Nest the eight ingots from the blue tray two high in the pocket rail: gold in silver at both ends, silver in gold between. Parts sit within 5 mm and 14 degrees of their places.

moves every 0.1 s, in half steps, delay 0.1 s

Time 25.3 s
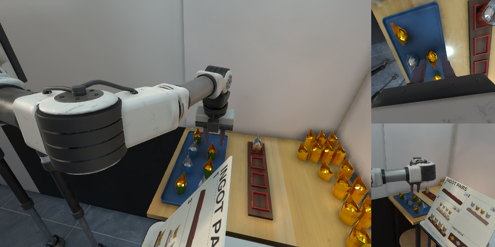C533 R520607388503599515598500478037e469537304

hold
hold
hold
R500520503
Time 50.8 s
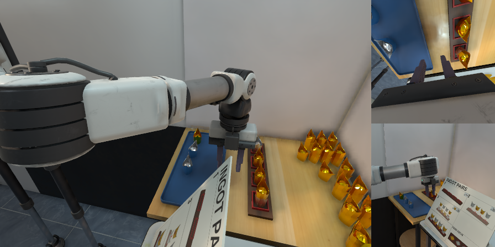C533 R525603356499600491598499479038e463529297

R417512556507496500500
R419512553507496500500
R433510545507496500500
R448508534507496500500
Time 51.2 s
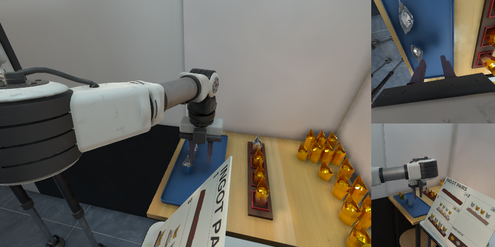C533 R509606366500600496598500482038e460530293

R469504522506496499500
R486502509
hold
hold
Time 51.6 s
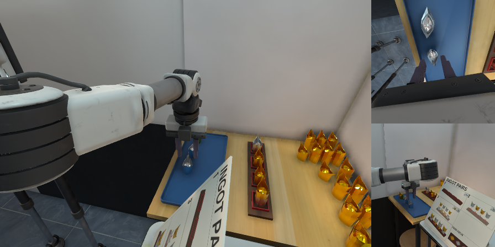C533 R499607373501600501599499485038e459531292

hold
R500520500
R498540499500498500500
R498546499
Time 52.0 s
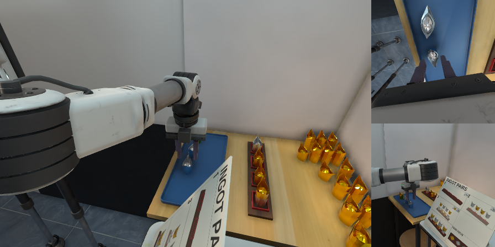C533 R499610373500600501599500485038e460531292

R501540498
R500530500
R500522500
R500512500
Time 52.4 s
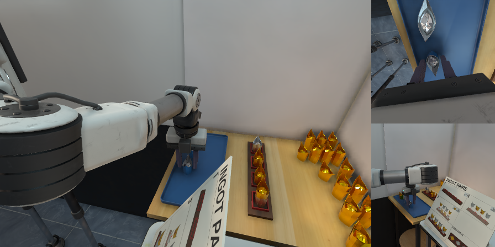C533 R499617372500600501599500485038e460536292

hold
hold
hold
R500500500500500500493
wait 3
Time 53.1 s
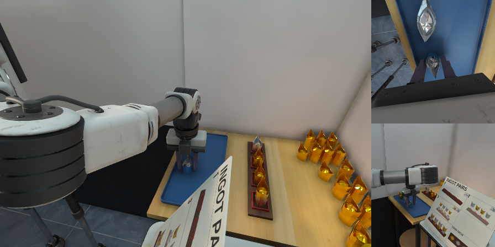C533 R499619372500600501599500485036e461537292

hold
hold
R500486500
R500462500
R504436498
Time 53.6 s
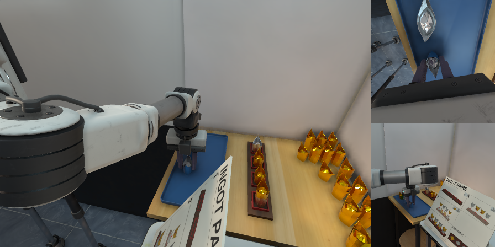C533 R499618372500600501599500485031e461536292

R514414498
R540418492500502500500
R575446483500504500500
R598476475500504503500
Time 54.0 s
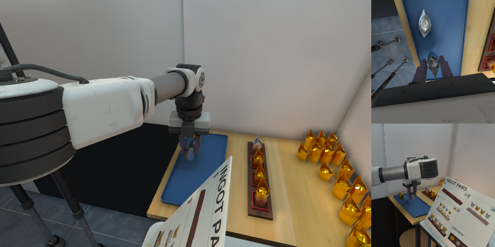C533 R503602372501600501599499485031e459528292

R608492475500504500500
R608498475500506500500
R610500474500506500500
R608502475500506497500
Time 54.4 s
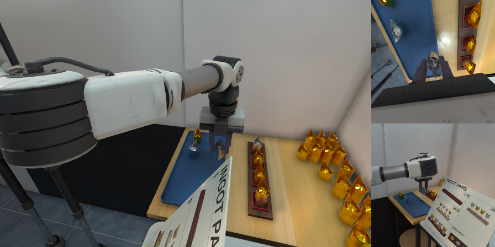C533 R525598366500600501598501481031e464529299

R602502476500504497500
R588500478500504497500
R569502484498504499500
R543502489498504499500
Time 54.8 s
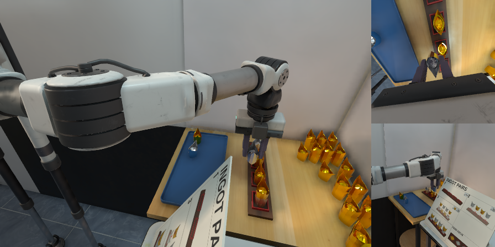C533 R546598361500600501597501478031e471532309

R518502496
hold
hold
R502526501
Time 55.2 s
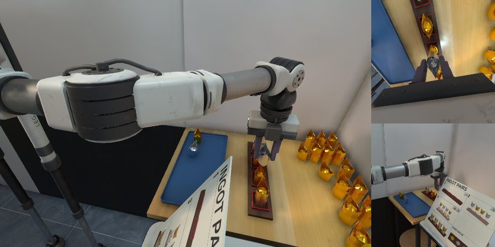C533 R552599360500600501597500476031e474533314

R502550501
R502560501
R502552501
R500540500
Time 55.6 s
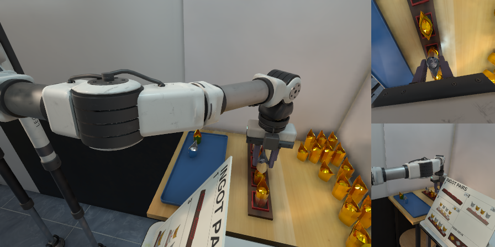C533 R552605360500600501597500476031e474537314

R500526500
R500514500
hold
hold
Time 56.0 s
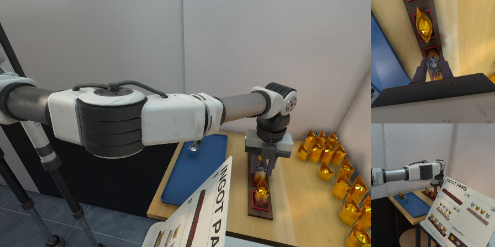C533 R552613360500600501597500476031e474541314

R500500500500500500506
hold
hold
hold
R500494500
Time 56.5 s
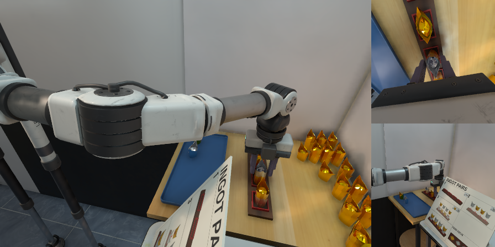C533 R552613360500600501597500476037e474541315

R500472500
R493450502
R467448521503502500500
R439460540504506498500
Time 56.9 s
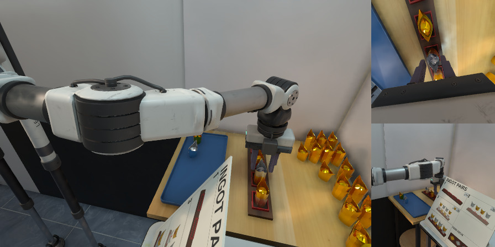C533 R552609360500600501597500476037e474538314

R421482551504508498500
R415500555506508499500
R413510558508510499500
R413512558508512499500
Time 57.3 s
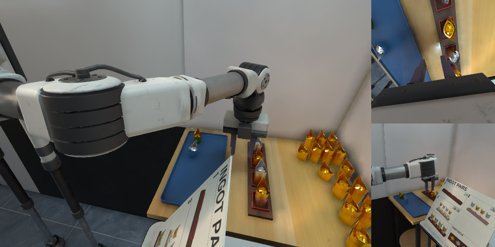C533 R536603370502600504596499471037e470533306

R413512558508510499500e488508479
R413512558508510499500
R417512556508510499500
R425512549508510499500
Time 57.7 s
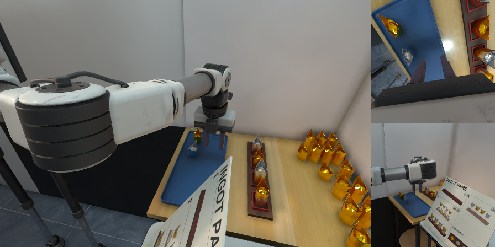C533 R517605383505599510593499464037e467534301

R442508539507510498500
R459504529506508499500
R478502516
hold
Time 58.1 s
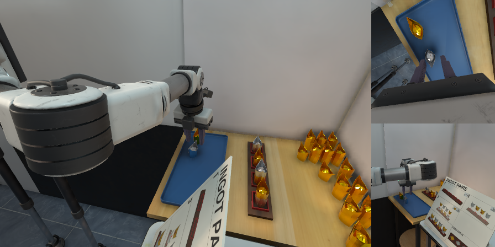C533 R505607391507599513591499458037e466534300

hold
hold
R499520502
R499540502
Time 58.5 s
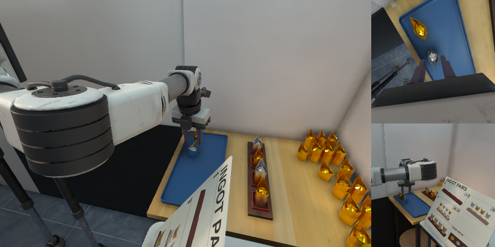C533 R503607392507599514590500457037e466534300

R499546502
R500540500
R500532500
R500522500
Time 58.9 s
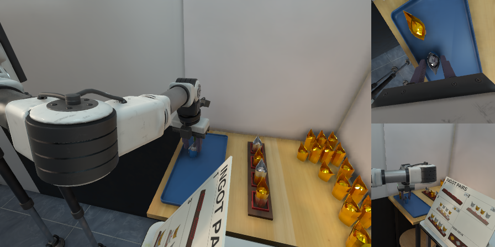C533 R503616392507599514590500457037e467539301

R500510500
hold
hold
R500500500500500500494
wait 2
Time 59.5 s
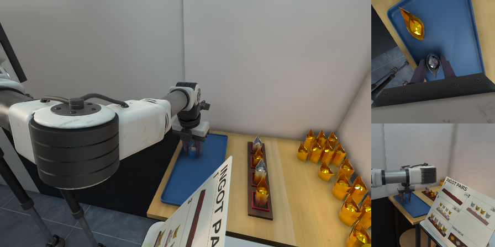C533 R503618392507599514590500457037e467540301

hold
R500488500
R500464500
R506434499
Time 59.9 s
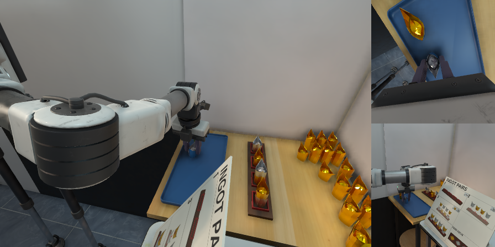C533 R503618392507599514590500457031e467540301

R515412496500498500500
R540418490500496500500
R574446480500492500500
R599474476500490500500
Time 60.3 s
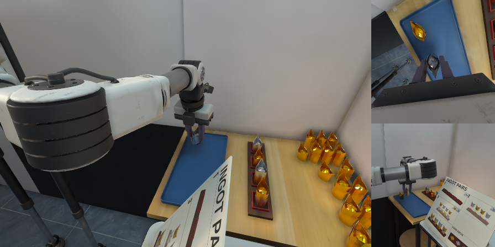C533 R507602391507599515591500458031e466532300

R608492475500490500500
R609498473500490500500
R610500471500488500500
R606500474501488498500
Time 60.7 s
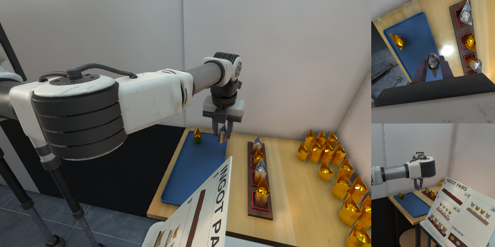C533 R527598386505599515593500464031e470533306

R603502474500490497500
R588500478498490499500
R566502484498490499500
R543502489500492497500
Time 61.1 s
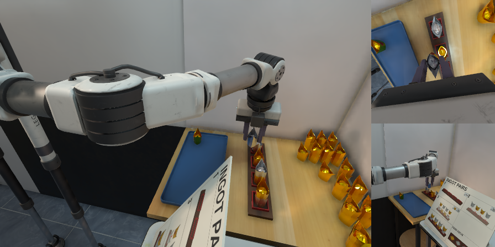C533 R551598380503599516596501473031e475536318

hold
R504500498
hold
hold
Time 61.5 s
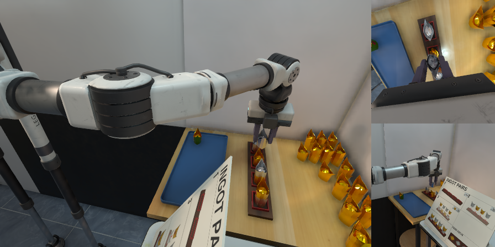C533 R556598379504599516597500477031e477537322

R500526500
R500550500
R502560501
R500552500
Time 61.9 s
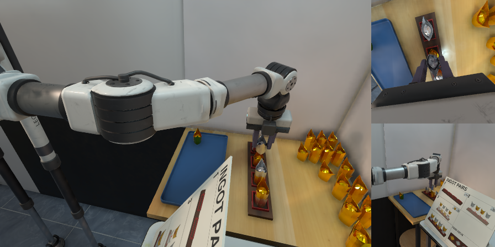C533 R556604379504599516597500477031e477540322

R500540500
R500528500
hold
R499504502
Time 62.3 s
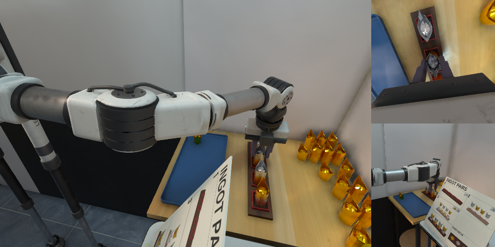C533 R557613379504599516597500476031e477544322

hold
hold
R500500500500500500506
hold
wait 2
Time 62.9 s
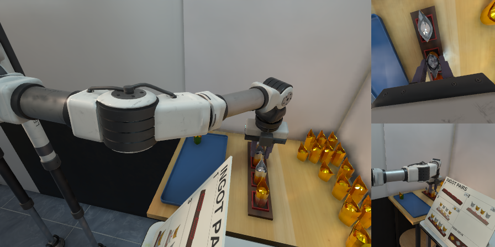C533 R556613379504599516597500477032e477545322

hold
hold
R500496500
R500472500
R495450504
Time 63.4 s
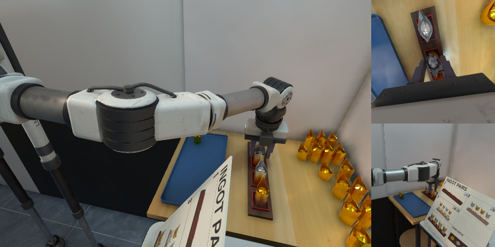C533 R556612379504599516597500477037e477544322

R467448521502498501500
R439462540503496500500
R422482552506496499500
R416500557507494500500
